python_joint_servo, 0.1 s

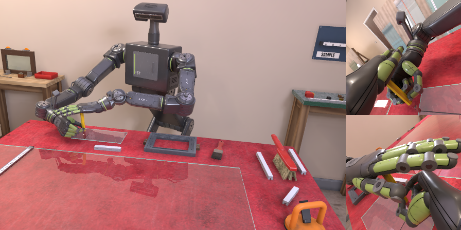R joints 58 7 -27 31 99 -84 -19, 564 -9 49, -61 69 -40, 74 67 2, 3, tips 18 33 107, 19 58 108, 6 46 62, -10 43 56, -22 42 51. L joints 63 27 -73 94 37 -35 32, 580 -41 73, 33 -32 -89, -64 61 -46, 29, tips 56 -104 74, 26 -143 97, 5 -153 102, -18 -145 98, -40 -123 86. Torso joints 349. Base. Camera 1465 870 593, -84 -42 -35, -47 88 7
right.servo_j([1.013, 0.116, -0.477, 0.538, 1.728, -1.458, -0.324])
right.gripper.move(0.003)
right.move_thumb(0.018, 0.033, 0.107)
right.move_index(0.019, 0.058, 0.108)
right.move_middle(0.006, 0.046, 0.062)
right.move_ring(-0.010, 0.043, 0.056)
right.move_little(-0.022, 0.042, 0.051)
left.servo_j([1.101, 0.470, -1.271, 1.633, 0.652, -0.617, 0.566])
left.gripper.move(0.029)
left.move_thumb(0.056, -0.104, 0.074)
left.move_index(0.026, -0.143, 0.097)
left.move_middle(0.005, -0.153, 0.102)
left.move_ring(-0.018, -0.145, 0.098)
left.move_little(-0.040, -0.123, 0.086)
torso.move(0.349)
base.move(0.000, 0.000, 0.000)

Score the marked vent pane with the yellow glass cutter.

right.servo_j([1.011, 0.116, -0.476, 0.538, 1.728, -1.458, -0.324])
right.gripper.move(0.000)
right.move_thumb(0.018, 0.037, 0.105)
right.move_index(0.020, 0.051, 0.105)
right.move_ring(-0.011, 0.042, 0.056)
left.servo_j([1.095, 0.469, -1.272, 1.629, 0.647, -0.612, 0.566])
left.move_thumb(0.056, -0.103, 0.075)
left.move_middle(0.005, -0.154, 0.102)
left.move_ring(-0.017, -0.145, 0.097)
